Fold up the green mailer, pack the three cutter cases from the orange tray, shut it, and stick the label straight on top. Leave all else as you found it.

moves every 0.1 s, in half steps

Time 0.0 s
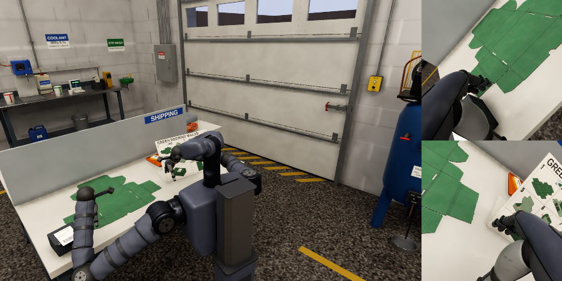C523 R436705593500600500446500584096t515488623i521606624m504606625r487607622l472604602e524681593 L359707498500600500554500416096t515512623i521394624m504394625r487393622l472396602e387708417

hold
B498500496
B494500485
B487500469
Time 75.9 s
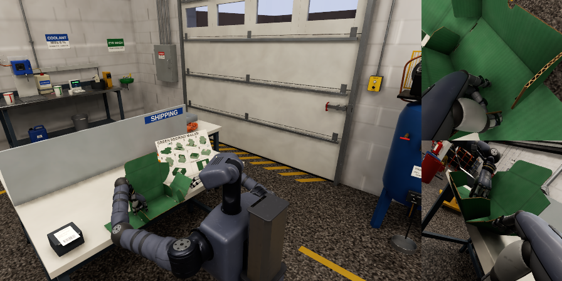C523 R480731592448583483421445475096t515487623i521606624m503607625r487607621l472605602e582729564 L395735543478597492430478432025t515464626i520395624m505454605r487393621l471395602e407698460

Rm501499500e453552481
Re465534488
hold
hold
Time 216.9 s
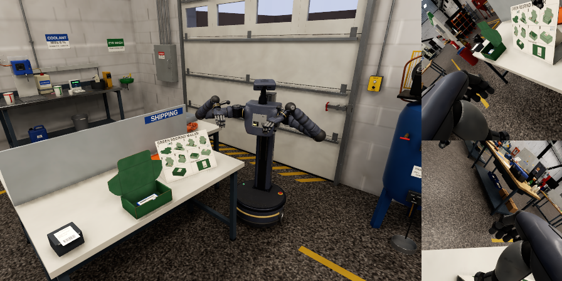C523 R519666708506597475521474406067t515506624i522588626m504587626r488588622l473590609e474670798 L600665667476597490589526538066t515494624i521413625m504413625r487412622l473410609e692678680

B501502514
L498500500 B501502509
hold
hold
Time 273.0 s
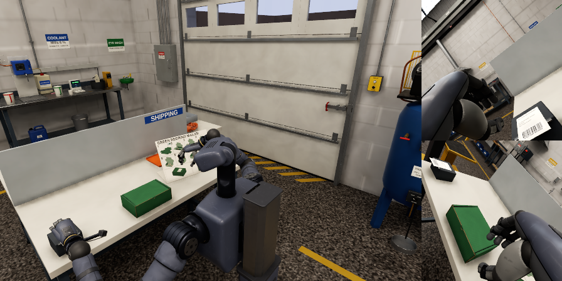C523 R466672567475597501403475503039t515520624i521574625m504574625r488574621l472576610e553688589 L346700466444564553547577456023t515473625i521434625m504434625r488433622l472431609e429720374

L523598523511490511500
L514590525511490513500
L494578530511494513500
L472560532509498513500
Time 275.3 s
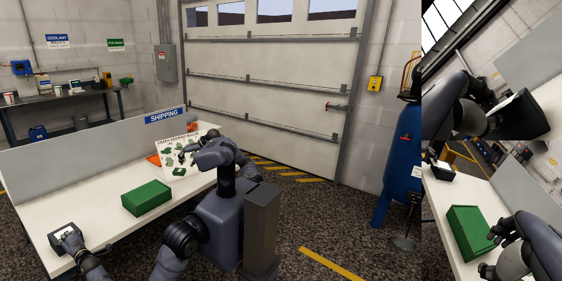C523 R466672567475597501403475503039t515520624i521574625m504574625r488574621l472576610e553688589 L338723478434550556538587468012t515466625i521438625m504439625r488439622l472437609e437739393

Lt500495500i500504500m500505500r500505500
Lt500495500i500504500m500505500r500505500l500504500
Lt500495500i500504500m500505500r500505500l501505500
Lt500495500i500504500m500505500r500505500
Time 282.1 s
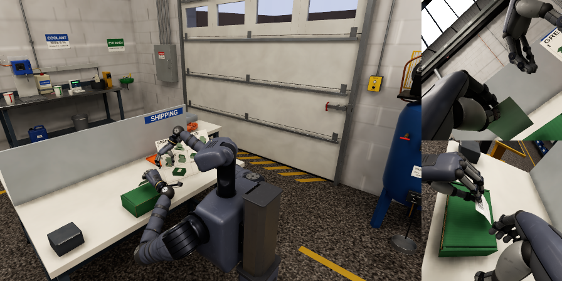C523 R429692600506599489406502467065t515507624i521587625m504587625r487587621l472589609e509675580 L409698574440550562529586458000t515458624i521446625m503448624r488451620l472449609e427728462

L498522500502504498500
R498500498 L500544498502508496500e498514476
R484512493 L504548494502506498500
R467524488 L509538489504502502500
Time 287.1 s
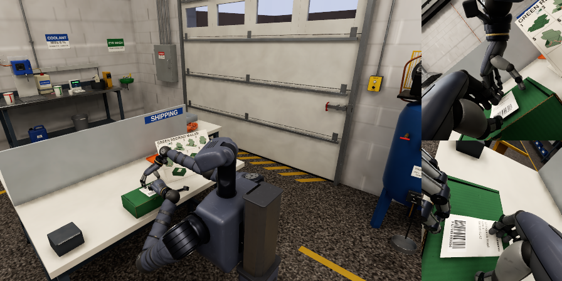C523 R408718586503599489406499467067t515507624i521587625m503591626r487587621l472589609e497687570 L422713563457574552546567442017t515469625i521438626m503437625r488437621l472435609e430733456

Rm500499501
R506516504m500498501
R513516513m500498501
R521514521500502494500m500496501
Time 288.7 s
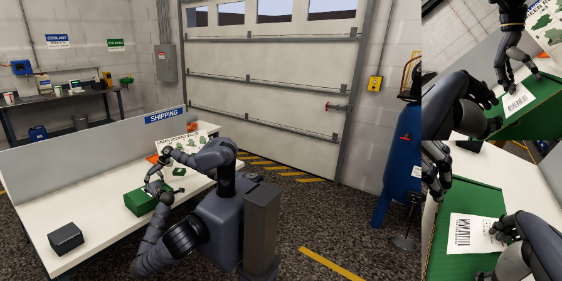C523 R413718586506599490404503471064t515506624i521587625m503584625r487587621l472589609e504690574 L418710553463576553546565439017t515469625i521438626m503437625r488437621l472435609e425734448

R522510469501502492500m501496501 L472482430496510494500e456484433
R524510471501500492500m501498501 L472482436496512494500
R526510474501500492500m501501501 L473488450495516492500
R526510474501500492500m501503501 L474492464493518492500
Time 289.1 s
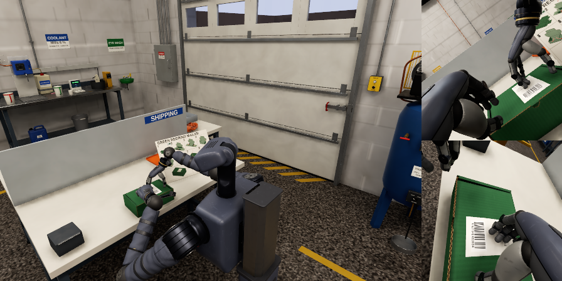C523 R417718580508599491404505472062t515507624i521587625m504580625r487587621l472589609e509694576 L413707540471579554544561434017t515469625i521438626m503437625r488437621l472435609e416730433

R526512474m501505502 L474492470493520492500
R526510474498498494500m501506502 L474492470495522492500
R526512472499498492500m501508502 L474492468495522492500
R522512473m501509502 L478492471494518494500
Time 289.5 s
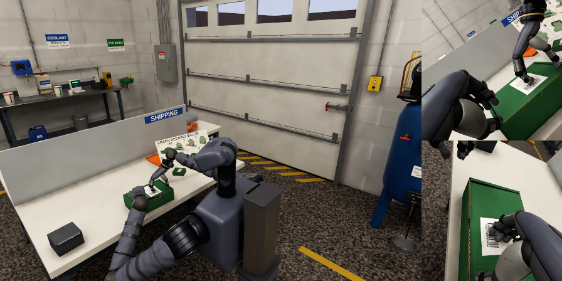C523 R423718574511599492404508472062t515507624i521587625m504581625r487587621l472589609e513697578 L407705532486583553535555424017t515469625i521438626m503437625r488437621l472435609e409722421

R513512485498500494500m501509502 L487496485496510496500
R506512496498500494500m501509502 L496500498
Rm501508502
Rm501508502
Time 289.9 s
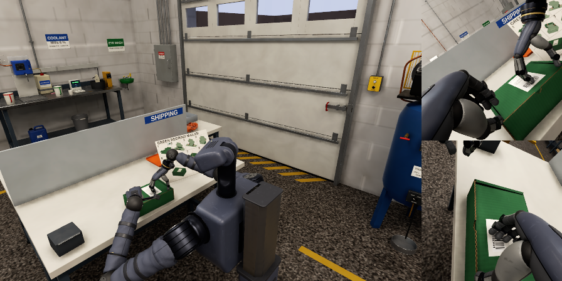C523 R424718572511599492404509472065t515507624i521587625m505586625r487587621l472589609e514697578 L406704530489584553532553422017t515469625i521438626m503437625r488437621l472435609e407720418

Rm500507502
Rm500507502
L500500500
hold
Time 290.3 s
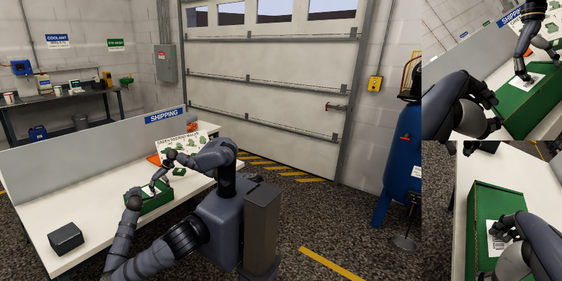C523 R424718572511599492404508472066t515507624i521587625m505589625r487587621l472589609e514697578 L406704530489584553532553422017t515469625i521438626m503437625r488437621l472435609e407720418

hold
R506490502498500498500m499503501
R511466509498500502500
R526448530498502506500m499498499
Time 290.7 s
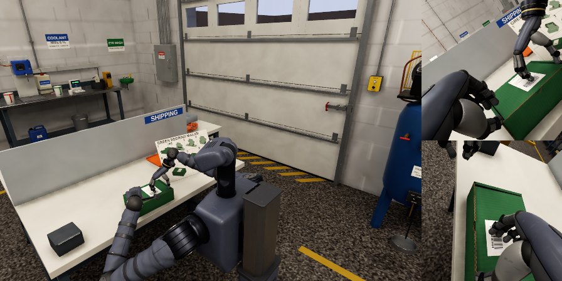C523 R425715573510599491404507472068t515507624i521587625m504592627r487587621l472589609e515697579 L406705530490584552533553422017t515469625i521438626m503437625r488437621l472435609e407720418

R545446549497504508500m500496499
R554446562497506508500m500496499
R556450564497506508500
R554450564497506508500
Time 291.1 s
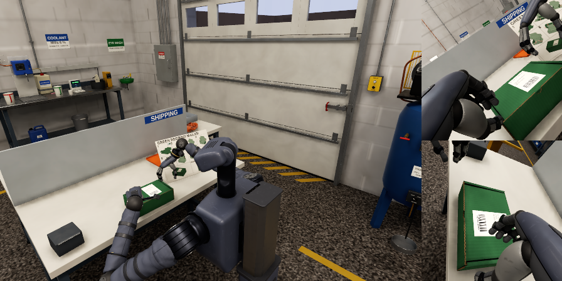C523 R436703585503599489403501476066t515507624i521587625m504588625r487587621l472589609e524693583 L406704530489584553532553422017t515469625i521438626m503437625r488437621l472435609e407720418

R550454557497506508500e545478519
R532472536
R511492513
R500500500
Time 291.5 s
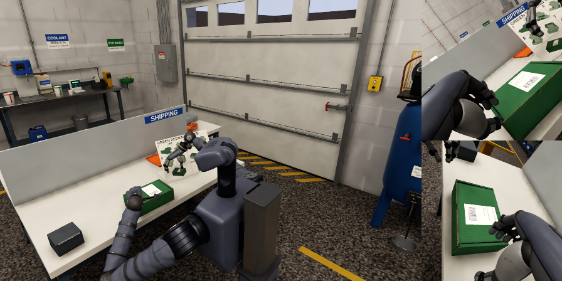C523 R443697593499599487402497478065t515507624i521587625m504587625r487587621l472589609e530690586 L406704530489584553532553422017t515469625i521438626m503437625r488437621l472435609e407720418

hold
R504496494500502502500t500502500i500499500r500499500l500499500 L500494496t500503500i500496500m501496500r500496500l500496500
R524476473502508506500t501506500i500497500m500498500 L502468472492506501500t500512500i500488500m501488500r500489500l500488500
R545454451505514512500t500501500i500499500m501500500 L499438446484510501500t500520500i500480500m500481500r500486500l500482500
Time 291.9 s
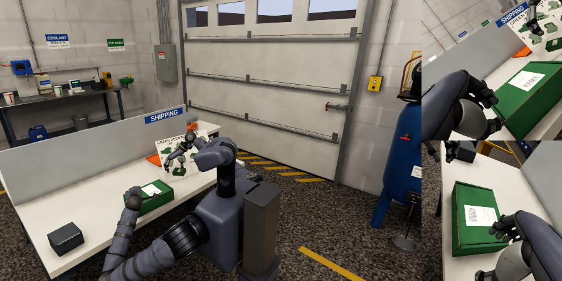C523 R444695591497599488402495481063t515509624i521586625m504587625r488587621l472588610e533691586 L406702528490586551531551420026t515473625i521433626m504432625r488432622l472430609e406717417

R556442437507516514500m500499500 L498422432480512501500t500519500i500482500m500482500r500482500l500485501
R556440437507516516500 L500422430478514501500l501491500
R554444439505518516500 L498426434478514501500
R552444439505518514500 L496426436480514501500l500497500
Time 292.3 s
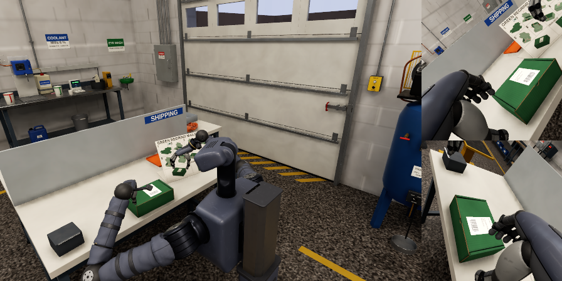C523 R456682578484599495402483493063t515508624i521585625m504586625r488586621l472588609e547691588 L406685512493592538522538410062t515492625i521415626m504415625r488415622l473414609e398701412

R554444439505516514500 L498424434480514499500l500498500
R550448441505514514500 L500430438480512499500
R530468464503510508500 L500456462488508499500
L501486488
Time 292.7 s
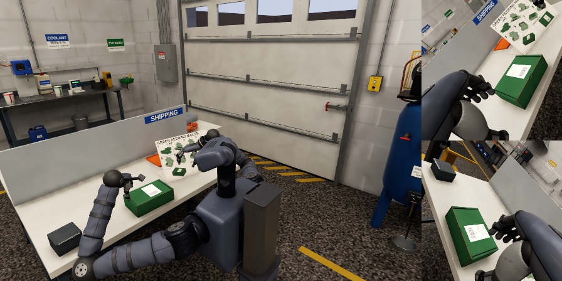C523 R466671566474596502404474503063t515508624i521585625m504586625r488586621l472588609e553688589 L406672499496596526514527405063t515492625i521415626m504414625r488414622l473412610e395689411

R498500502 L498500502498500500500
R498502502 L498502502
hold
hold
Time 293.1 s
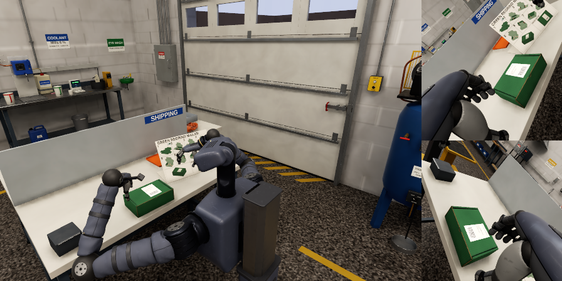C523 R465672567474597501403474503063t515508624i521585625m504586625r488586621l472588609e553687589 L406672499496597525514526404062t515492625i521415626m504414625r488414622l473412609e395689411

hold
hold
hold
hold
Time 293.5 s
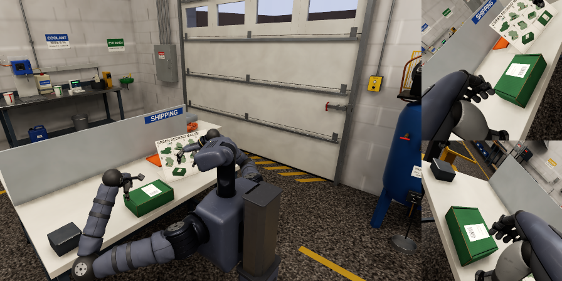C523 R465672567474597501403474503063t515508624i521585625m504586625r488586621l472588609e553687589 L406672499496597525514526404062t515492625i521415626m504414625r488414622l473412609e395689411

hold
hold
hold
hold
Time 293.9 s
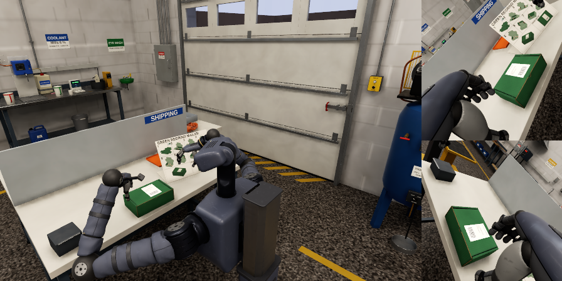C523 R465672567474597501403474503063t515508624i521585625m504586625r488586621l472588609e553687589 L406672499496597525514526404062t515492625i521415626m504414625r488414622l473412609e395689411

hold
hold
hold
hold
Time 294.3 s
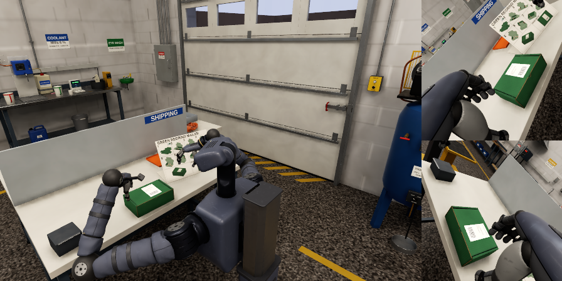C523 R465672567474597501403474503063t515508624i521585625m504586625r488586621l472588609e553687589 L406672499496597525514526404062t515492625i521415626m504414625r488414622l473412609e395689411

done
